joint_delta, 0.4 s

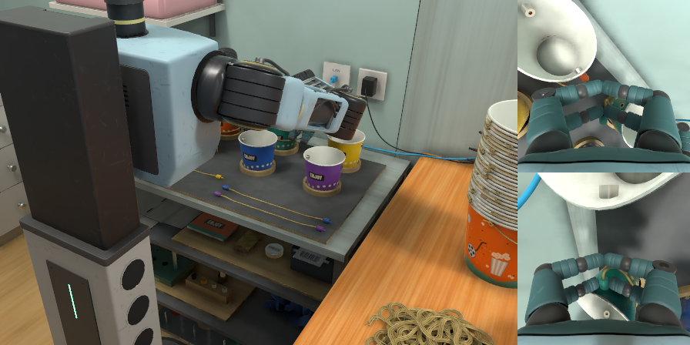R joints 66 18 -79 64 -130 57 50, 661 -69 70, 49 14 -86, -87 1 -50, 0, tips 19 -6 109, 19 7 110, -19 13 109, -19 -13 109. L joints 63 27 -74 84 -146 72 15, 636 116 115, 59 4 -81, 59 -70 40, 0, tips 19 4 109, 19 -7 111, -19 -7 109, -19 7 109. Torso joints 646. Base. Camera -578 -630 707, 75 44 -50, 51 -86 1

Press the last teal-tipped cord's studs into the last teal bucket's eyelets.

Rt500499498i500500497m500496498r500503499 L437462565491442561816500t500496498i500506496m500504497r500496497 B500500500
